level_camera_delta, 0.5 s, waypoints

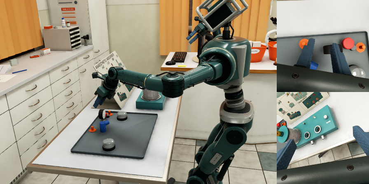R 332 326 1811, -74 67 -4, 31 39 87, 110. L -222 526 1239, -51 82 24, 48 4 88, 32. Base. Camera 659, -1 35 93, 100 4 0

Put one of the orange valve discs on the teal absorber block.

R500500500500499500500 L464544463507468508500 B499500501
